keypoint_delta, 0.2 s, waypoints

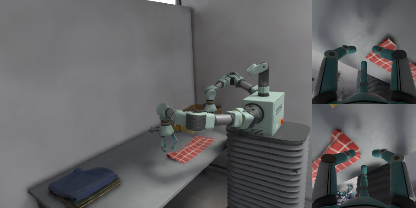R 381 592 1693, 0 100 0, 97 0 -23, 46, tips 0 -32 146, 27 16 145, -26 15 145. L 20 593 1289, 0 100 0, -43 0 90, 45, tips 0 32 146, 26 -15 145, -26 -15 145. Base. Camera 1492, -2 24 97, 100 8 0

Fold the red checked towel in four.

R497503489496500514504500488t500496502i504502501m496502501 L512503504487499502516499498t500503501i504497501m496497501 B500500500
